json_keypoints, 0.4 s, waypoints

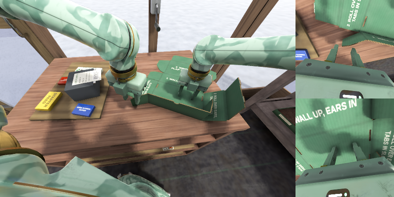R 573 -33 15, 0 0 -100, 0 -100 0, 49. L 424 168 74, 4 1 -100, -2 -100 -1, 40. Base. Camera 236 26 372, 56 22 -79, 37 -93 0
{"right": {"points": [573.2, -32.9, 134.8, 573.2, 1.8, 14.8, 573.0, -67.7, 14.8]}, "left": {"points": [419.1, 166.5, 194.3, 423.9, 137.5, 74.1, 424.8, 197.9, 74.8]}, "base": [0.0, 0.0, 0.000]}

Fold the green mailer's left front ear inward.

{"right": {"points": [575.5, -32.0, 124.8, 575.0, 2.5, 4.7, 574.8, -67.2, 4.9]}, "left": {"points": [444.3, 212.5, 153.5, 453.4, 170.9, 37.3, 454.9, 231.1, 31.6]}, "base": [0.1, 0.0, 0.000]}
